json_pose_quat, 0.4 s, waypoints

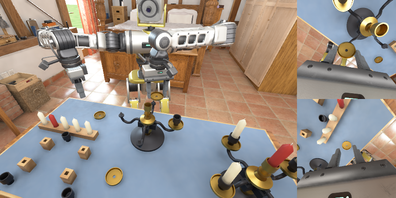R 370 -340 165, 0 0 -100, -88 -48 0, 38. L 426 -25 173, 0 0 -100, 12 -99 0, 55. Base. Camera 889 -120 488, -80 10 -59, 12 99 1
{"right": {"position": [0.370, -0.340, 0.165], "rotation": [0.001, -0.861, 0.509, 0.001], "gripper": 0.038}, "left": {"position": [0.426, -0.025, 0.173], "rotation": [0.001, -0.998, -0.058, 0.001], "gripper": 0.055}, "base": [0.000, 0.000, 0.000]}

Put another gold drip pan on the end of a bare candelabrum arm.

{"left": {"position": [0.423, -0.026, 0.170], "rotation": [0.001, -0.998, -0.058, 0.003], "gripper": 0.045}}
